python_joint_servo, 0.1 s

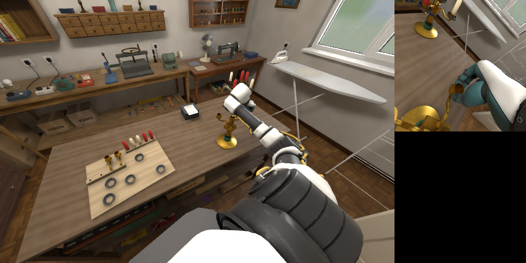R joints 11 57 88 18 -92 80, 397 -655 194, 4 -4 -100, 8 -100 4, 19, tips 16 30 126, 21 65 128, 4 62 127, -10 40 66, -21 39 60. Torso joints 442. Base. Head -37 46. Camera 55 -55 696, 55 -42 -72, -61 -79 0
arm.servo_j([0.190, 0.994, 1.537, 0.307, -1.607, 1.402])
arm.gripper.move(0.019)
arm.move_thumb(0.016, 0.030, 0.126)
arm.move_index(0.021, 0.065, 0.128)
arm.move_middle(0.004, 0.062, 0.127)
arm.move_ring(-0.010, 0.040, 0.066)
arm.move_little(-0.021, 0.039, 0.060)
torso.move(0.442)
base.move(0.000, 0.000, 0.000)
head.move(-0.653, 0.800)

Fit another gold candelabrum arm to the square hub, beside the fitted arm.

arm.servo_j([0.188, 0.981, 1.523, 0.292, -1.591, 1.401])
arm.gripper.move(0.004)
arm.move_thumb(0.017, 0.055, 0.118)
arm.move_index(0.020, 0.052, 0.124)
arm.move_middle(0.004, 0.052, 0.123)
arm.move_little(-0.021, 0.039, 0.059)
head.move(-0.652, 0.800)
